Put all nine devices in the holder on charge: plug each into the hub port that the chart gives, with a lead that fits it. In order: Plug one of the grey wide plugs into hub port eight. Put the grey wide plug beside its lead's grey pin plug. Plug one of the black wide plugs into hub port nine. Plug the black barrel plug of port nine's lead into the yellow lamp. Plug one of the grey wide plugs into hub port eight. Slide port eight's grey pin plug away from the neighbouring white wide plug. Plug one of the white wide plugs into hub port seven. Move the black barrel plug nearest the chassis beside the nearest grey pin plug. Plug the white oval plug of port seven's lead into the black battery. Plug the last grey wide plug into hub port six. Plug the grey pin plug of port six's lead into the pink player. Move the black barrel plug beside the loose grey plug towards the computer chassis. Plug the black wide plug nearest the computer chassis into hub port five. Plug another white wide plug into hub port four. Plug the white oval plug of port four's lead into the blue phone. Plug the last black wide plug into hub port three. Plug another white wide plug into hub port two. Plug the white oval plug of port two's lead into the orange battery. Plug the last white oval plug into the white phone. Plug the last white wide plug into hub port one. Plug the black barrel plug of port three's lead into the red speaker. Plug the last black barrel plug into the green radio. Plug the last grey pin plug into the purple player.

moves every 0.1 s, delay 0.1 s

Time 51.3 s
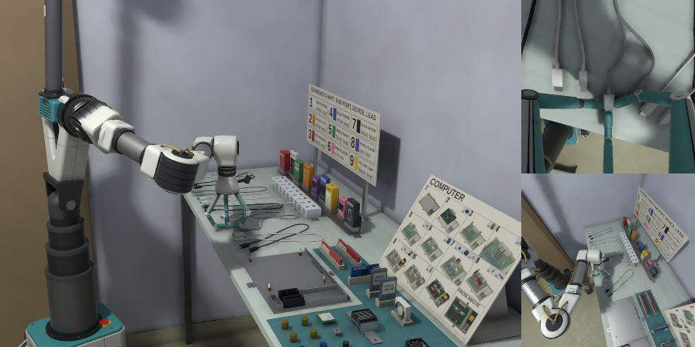C518 R476706710500600500510500401015t500487667i513508667m489506667e448625623

R492500496e490517496
R491501497e491514496
R491501498e492512497
R492500498e493510497
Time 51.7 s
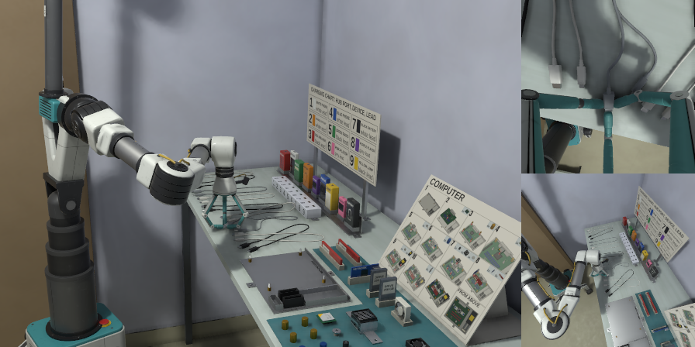C518 R474706709500600500507500400015t500487667i513508667m489506667e444632622

R494500498
hold
hold
hold
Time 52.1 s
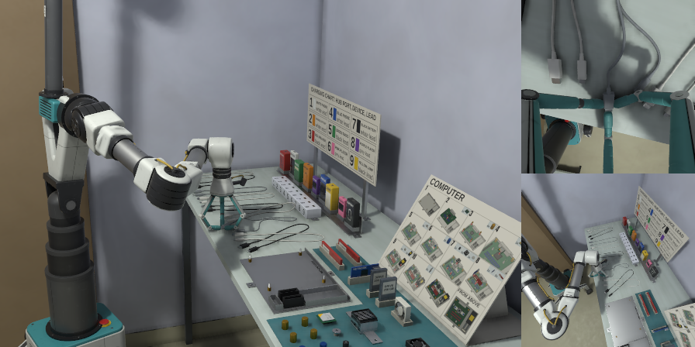C518 R473707708500600500507500400015t500487667i513508667m489506667e443635621

hold
Rt500503499i497498499m503498499
R499500501t500501500i499500500m501500500
Rt500499500i501500500m499500500
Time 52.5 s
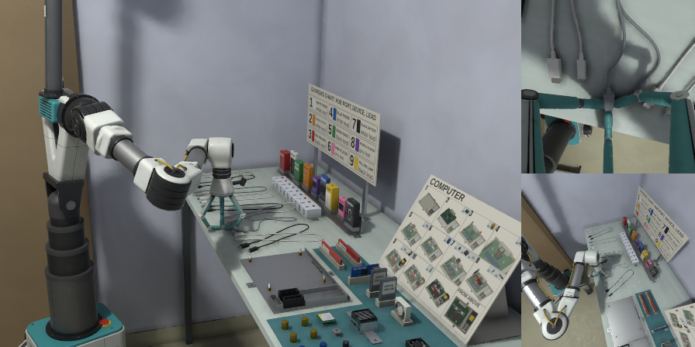C518 R473707708500600500507500400015t500487667i513509667m489506667e443635621

Rt500498500i501501500m498501500
Rt500498500i502501500
Rt500497500i502501500m497502500
R498495501t500494500i505502500m494504500
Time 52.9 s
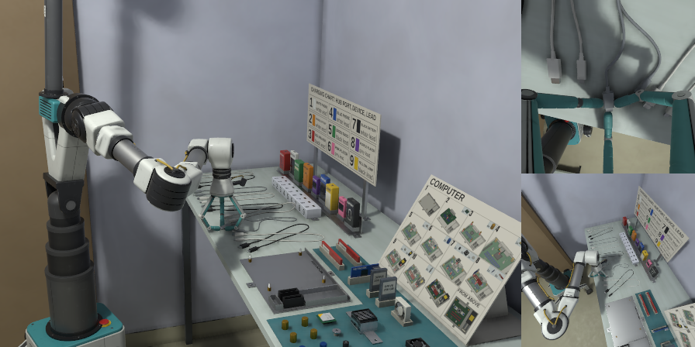C518 R473707708500600500507500400020t500484668i515510667m487507668e443635621

R498491501e499499499
R499484500i502501500m496502500e499500500
R499479500e499503501
R499470500i500499500e499506502
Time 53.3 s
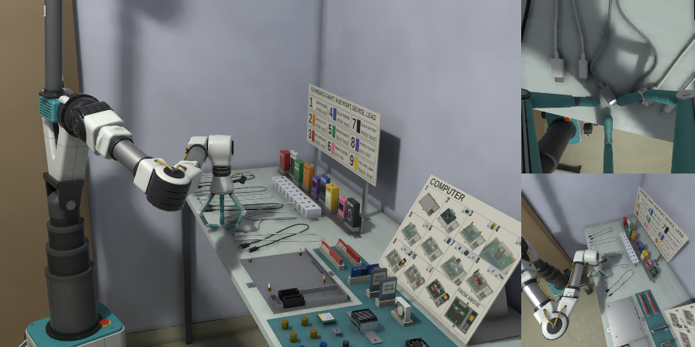C518 R473704708500600500507500400031t500479668i519512667m482511668e443635621

R499463501i500499500e500513506
R499457501e500525512
R499454501e501537521
R499457500e503532522
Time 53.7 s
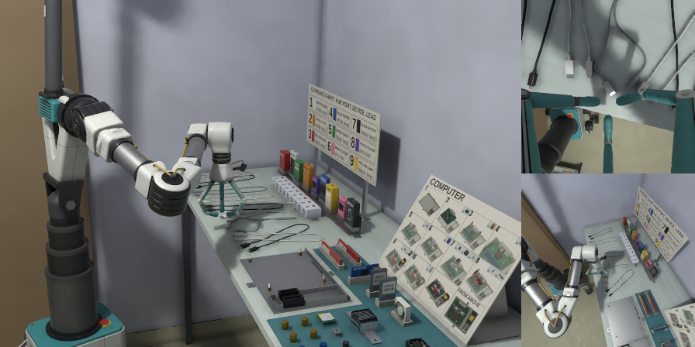C518 R473693708500600501507501400031t500478668i519511667m481511668e443639623

R499470499e502520515
hold
hold
hold
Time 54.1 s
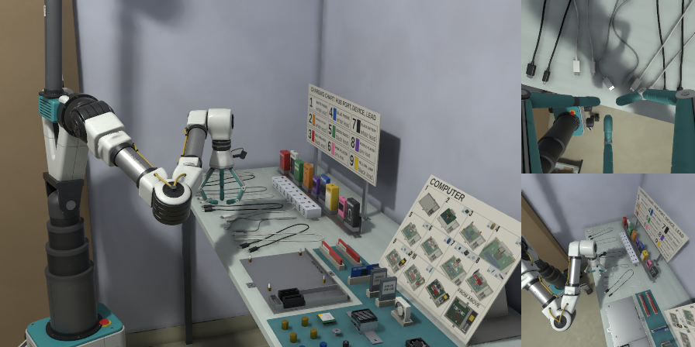C518 R473684708500600501507501400031t500478668i519511667m481511668e443647628

hold
hold
R499499501500499500500
R499499502500497500500
R498499504501495500500
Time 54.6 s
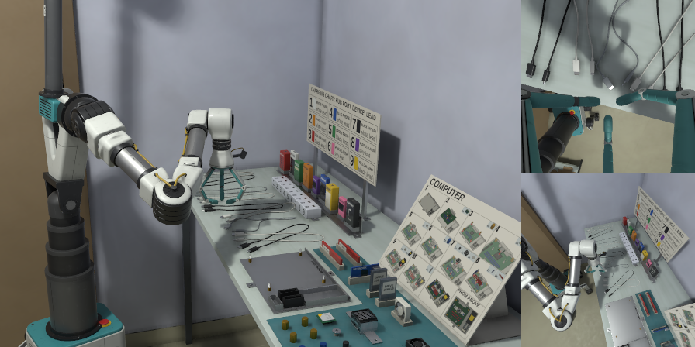C518 R473684708500600500507500400031t500478668i519511667m481511668e444647629

R497498506501492500500
R497498508501489500500
R497499510501486500500
R496499512502482500500
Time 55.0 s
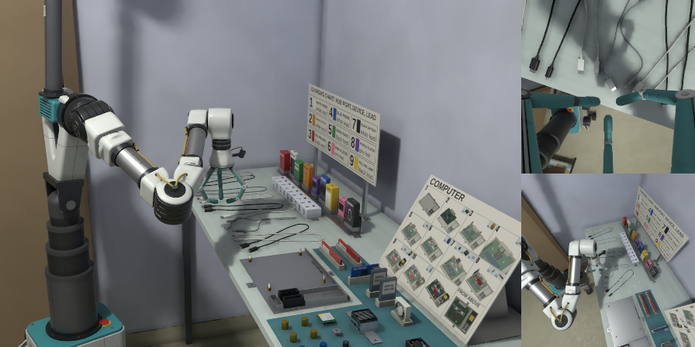C518 R472683710500600501517501401031t500478668i519511667m481511668e444647629

R495500514502479500500
R494499516503476500500e505499505
R494499519503473500500e507498506
R493499520503470500500e508496508
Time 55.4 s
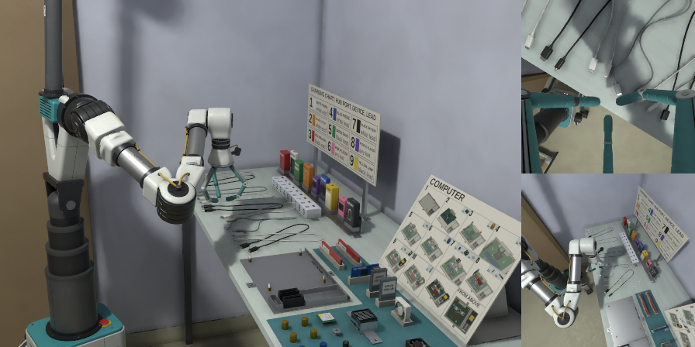C518 R471684714499600503540503408031t500478668i519511667m481511668e446648632

R493498522503468500500e508497508
R492498523504465500500e508497509
R491498524504462499500e508497509
R490498525504460499500e510495510
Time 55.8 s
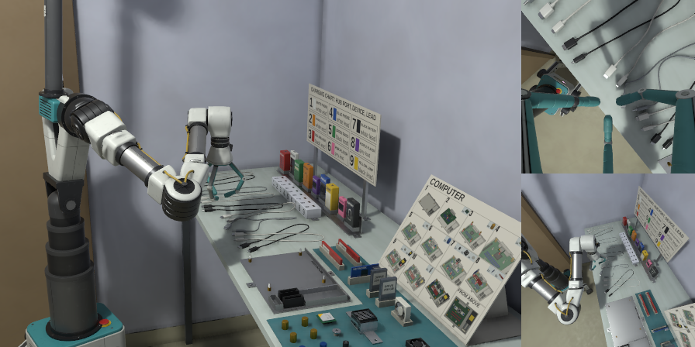C518 R469684721497600506570506429031t500478668i519511667m481511668e449647635

R489498526504457498500e510495510
R489497526505455498500e510495511
R489497526505453497500e510494511
R488497527505452497500e511491511
